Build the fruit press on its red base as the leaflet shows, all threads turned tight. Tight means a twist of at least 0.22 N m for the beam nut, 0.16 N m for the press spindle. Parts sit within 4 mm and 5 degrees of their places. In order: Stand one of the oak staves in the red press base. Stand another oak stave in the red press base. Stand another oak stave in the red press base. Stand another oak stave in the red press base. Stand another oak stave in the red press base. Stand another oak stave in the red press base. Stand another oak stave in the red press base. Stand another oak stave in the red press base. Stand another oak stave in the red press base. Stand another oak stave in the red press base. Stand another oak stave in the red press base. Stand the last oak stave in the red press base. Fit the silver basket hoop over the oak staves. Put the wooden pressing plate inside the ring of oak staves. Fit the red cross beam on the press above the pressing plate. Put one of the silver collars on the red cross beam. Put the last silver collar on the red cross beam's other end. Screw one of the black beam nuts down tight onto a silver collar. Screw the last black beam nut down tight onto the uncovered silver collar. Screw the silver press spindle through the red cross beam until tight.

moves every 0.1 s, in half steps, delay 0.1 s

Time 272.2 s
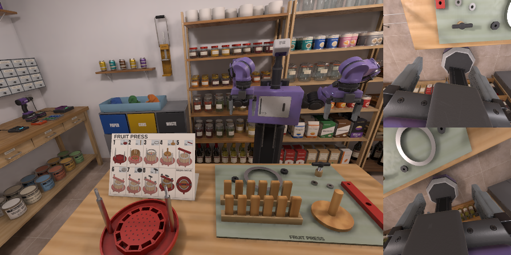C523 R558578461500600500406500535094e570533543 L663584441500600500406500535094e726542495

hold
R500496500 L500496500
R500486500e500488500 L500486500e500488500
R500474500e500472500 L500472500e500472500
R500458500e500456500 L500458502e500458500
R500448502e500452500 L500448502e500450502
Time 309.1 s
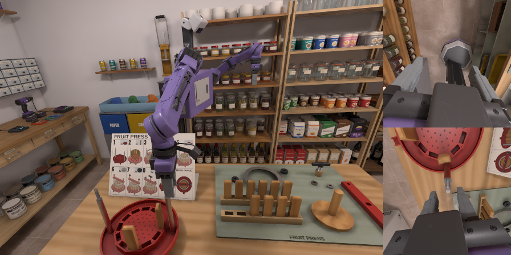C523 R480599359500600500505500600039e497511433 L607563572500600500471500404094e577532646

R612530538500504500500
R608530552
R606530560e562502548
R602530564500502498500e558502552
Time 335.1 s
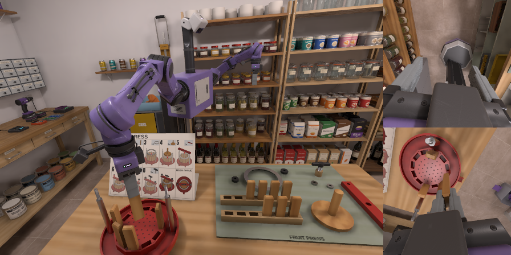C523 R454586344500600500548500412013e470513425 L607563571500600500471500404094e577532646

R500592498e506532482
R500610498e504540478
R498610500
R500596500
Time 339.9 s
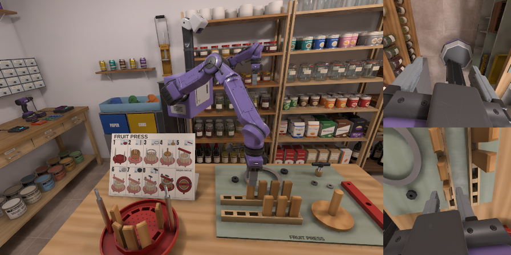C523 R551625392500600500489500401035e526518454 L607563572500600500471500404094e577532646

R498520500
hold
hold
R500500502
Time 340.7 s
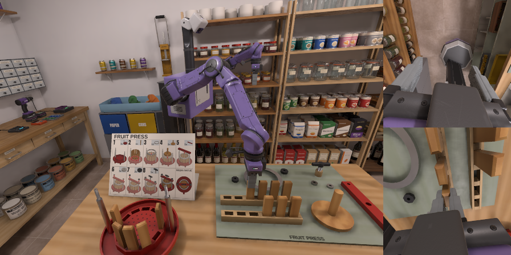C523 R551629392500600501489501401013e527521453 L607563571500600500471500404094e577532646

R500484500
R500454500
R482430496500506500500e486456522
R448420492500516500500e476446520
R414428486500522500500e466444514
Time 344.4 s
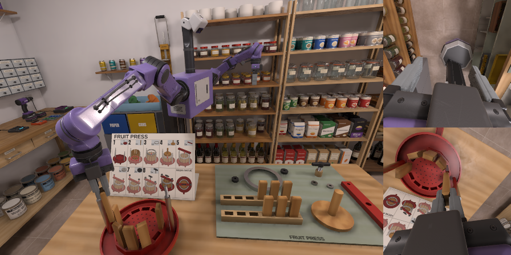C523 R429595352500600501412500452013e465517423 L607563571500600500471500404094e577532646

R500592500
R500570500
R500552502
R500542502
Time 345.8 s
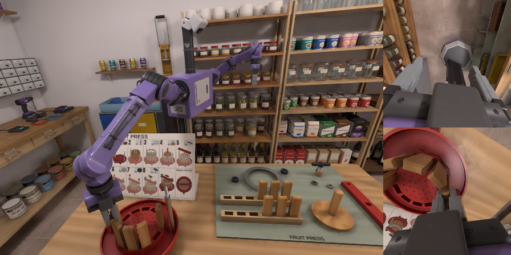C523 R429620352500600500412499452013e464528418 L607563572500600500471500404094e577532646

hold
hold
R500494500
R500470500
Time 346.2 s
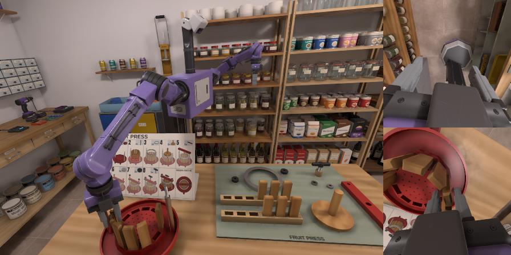C523 R429620352500600500412500452029e464528418 L607563571500600500471500404094e577532646

R504446502500504500500
R522446516500516500500
R544460534500532500500
R564480550500540500500
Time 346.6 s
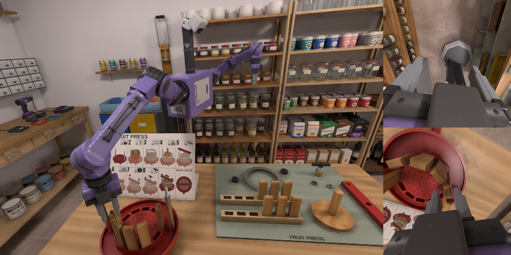C523 R430613352500600499411500455029e466523420 L607563571500600500471500404094e577532646

R574490558502542500500e576452528
R580500562502542500500e580460530
R582504562502544500503e578466534
R582506562500544498500e572470538
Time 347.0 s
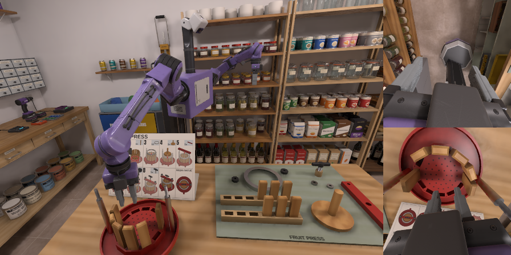C523 R443610363499600499402499480029e480513426 L607563572500600500471500404094e577532646

R584506562500544498500
R586506560502542498500
R586506556502542500500
R588506552502542500500
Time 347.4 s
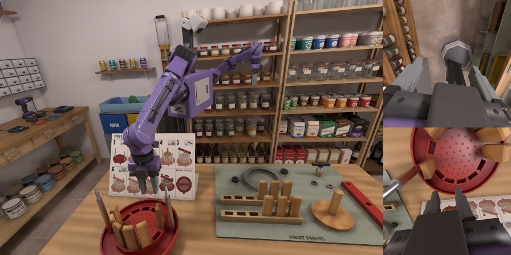C523 R458611374500600499400500508032e493508434 L607563571500600500471500404094e577532646

R588506550502542500500
R588506546502544498500
R588506544500544498500e560500548
R590506540500542498500
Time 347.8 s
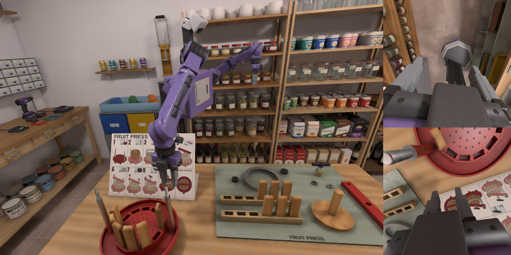C523 R475613384499600500407500535032e504505443 L607563571500600500471500404094e577532646

R592506536502542500500
R594504530502542500500
R594504526502542500500
R594504522500542498500
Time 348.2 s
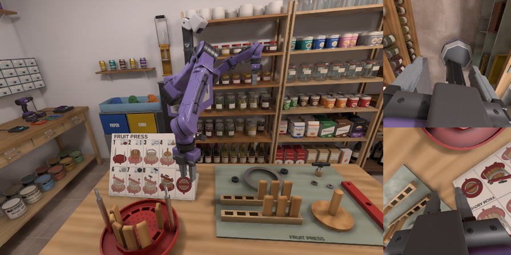C523 R492614391499600500420499560032e515506452 L607563572500600500471500404094e577532646

R596504518500542498503
R598504512500542498500e540522538
R598504506500542500500
R600506500500544500500
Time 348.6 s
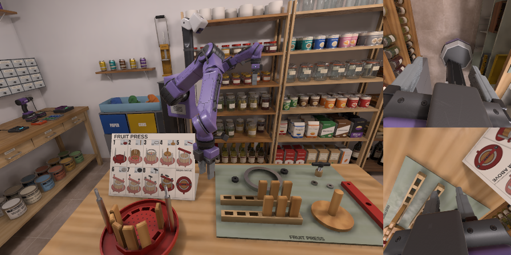C523 R510614394500600500439500580035e523509460 L607563572500600500471500404094e577532646

R602504496500544498500
R604504494500544498500
R602502490500542498500e526532510
R602504490500542500500
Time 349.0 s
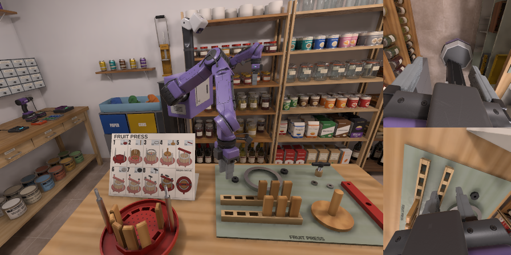C523 R529615394500600500464500593035e528514464 L607563571500600500471500404094e577532646

R604504490500542498500
R604504490500542498500
R600506490500542498500
R588512490498538500500
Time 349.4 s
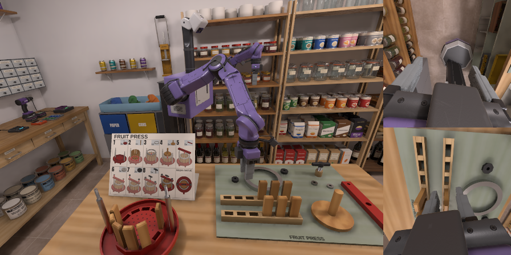C523 R548616393500600500491500600035e532521464 L607563572500600500471500404094e577532646

R570516492498530500500
R542512496500518498500
R518506498500508498500
hold
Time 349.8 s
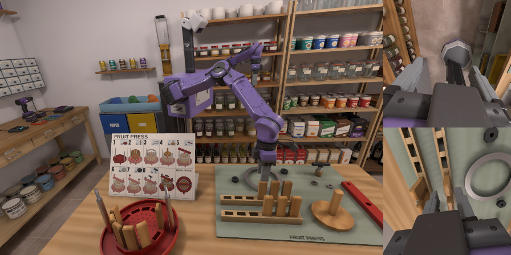C523 R562618391499600500511500599035e534527462 L607563571500600500471500404094e577532646

hold
hold
R498518498e506516502
R498538498500498498500
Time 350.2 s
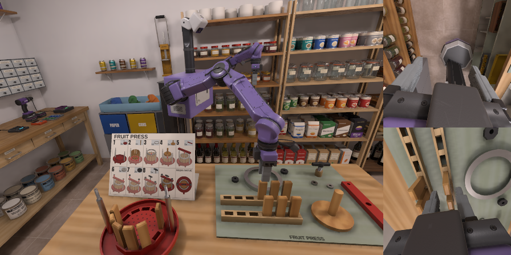C523 R563618391500600500512500599035e534528462 L607563572500600500471500404094e577532646

R498552498
R500550498
R500538500
R500520500498500500500
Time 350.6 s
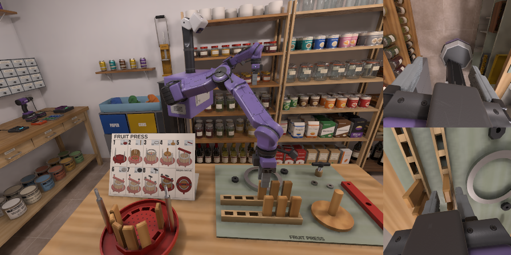C523 R563626391501600500511500599035e535532460 L607563571500600500471500404094e577532646

hold
hold
hold
R498500500500500500465
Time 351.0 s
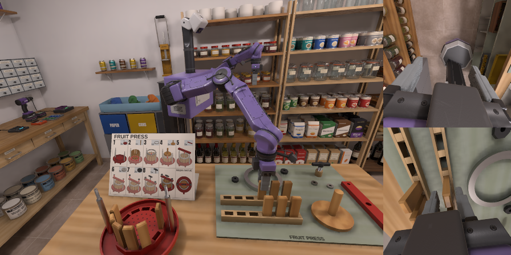C523 R563629391500600500511500599035e536534460 L607563572500600500471500404094e577532646

hold
hold
R500500500
R500494500
R500472500
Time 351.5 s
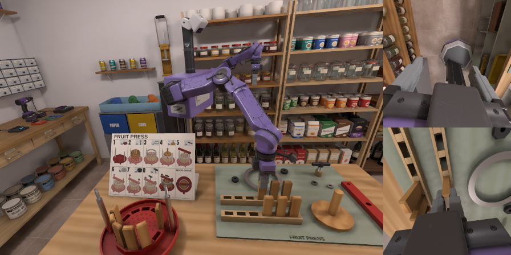C523 R562629391500600500511500599013e536534460 L607563571500600500471500404094e577532646

R496444496500498500500
R474426484500488500500
R448420470500476500500
R422430456500470500500e474456484
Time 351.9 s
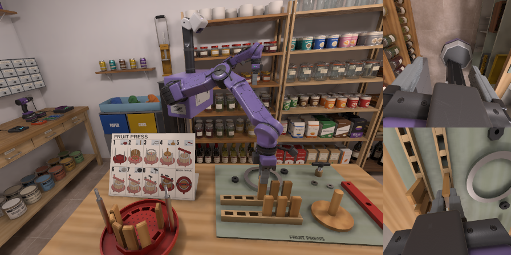C523 R561621390501600500508500600013e534529461 L607563571500600500471500404094e577532646

R410440448502468500500
R404450442500468502500
R404452442500466502500
R402454444500468502500
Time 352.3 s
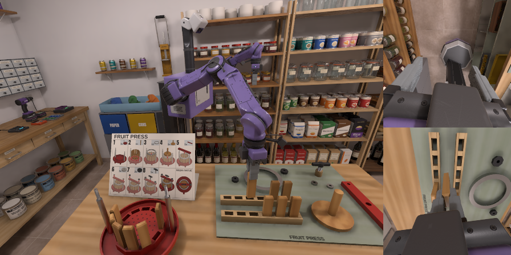C523 R546609381501600500488500599013e529521456 L607563571500600500471500404094e577532646

R402454444500468500500e458478460
R402454444500468500500
R400454444500468500500
R400454444500468502500
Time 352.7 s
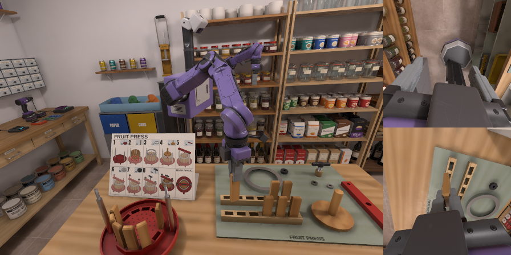C523 R528600370501600500467500594013e521516448 L607563572500600500471500404094e577532646

R400456446500468500500
R398458450500468500500e446490460
R396460452498466500500
R394462456498466502500
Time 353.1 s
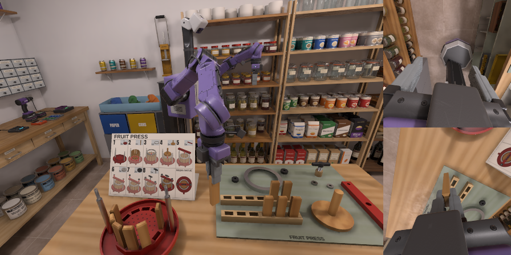C523 R509592360501600501448500585013e510513440 L607563571500600500471500404094e577532646

R390464460500466502500
R386468466500468502500
R384474476500466500500
R382486490500468500500e444494482
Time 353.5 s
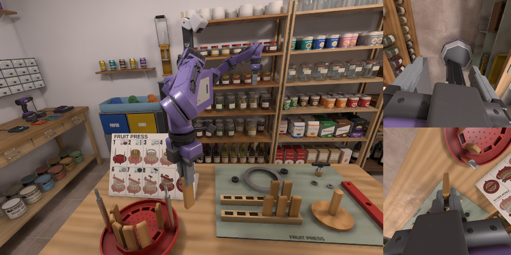C523 R488585352500600500430500572013e498511433 L607563571500600500471500404094e577532646

R384496504500468500500
R402510508498474500500
R424518508498480500500
R456518506500488502500
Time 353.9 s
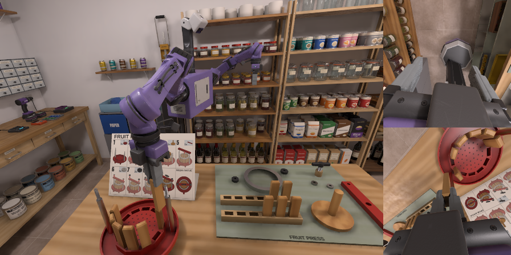C523 R467584351501600500417501556013e487510430 L607563571500600500471500404094e577532646

hold
R498502500
hold
hold
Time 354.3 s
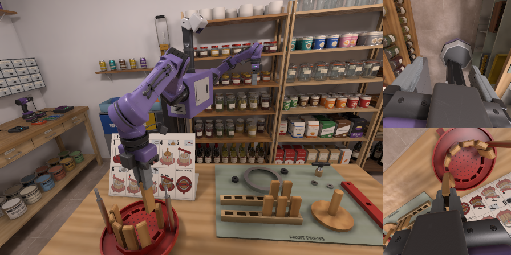C523 R461586351500600500414500551013e485510429 L607563571500600500471500404094e577532646

R498526500
R498556498
R498590498500502500500
R500608498e510542478
